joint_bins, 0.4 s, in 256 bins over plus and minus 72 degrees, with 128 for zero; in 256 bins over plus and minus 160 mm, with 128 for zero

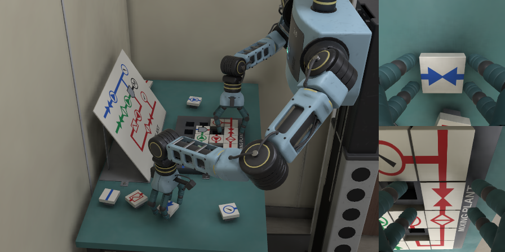R joints -12 50 -30 131 -137 77 51, 273 -159 829, 1 28 -96, -100 6 0, 68, tips 18 -45 131, 19 40 131, -19 39 131, -19 -39 131. L joints 46 42 -67 87 -121 79 101, 475 226 814, 0 0 -100, 50 87 0, 53, tips 19 35 131, 19 -34 131, -19 -35 131, -19 34 131. Torso joints 765. Base. Camera 384 1282 1808, 2 -83 -56, -100 -2 -1

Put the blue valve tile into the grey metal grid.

128 128 128 128 128 128 128 131 128 132 128 128 124 128 128 125 128 128 131 128 128 128 128 128 128 128 128 99 128 124 128 128 132 128 128 132 128 128 124 128 128 128 128 128
